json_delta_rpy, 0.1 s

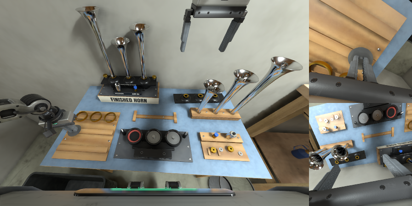R 442 -146 383, 0 0 -100, 0 100 0, 110. L 338 418 25, 0 0 -100, -21 98 0, 13. Base. Head 0 52. Camera 116 0 521, 62 0 -78, 0 -100 0

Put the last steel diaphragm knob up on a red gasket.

{"left": {"position": {"x": -1.3, "y": -13.0, "z": 9.9}, "grip": 0.07}}
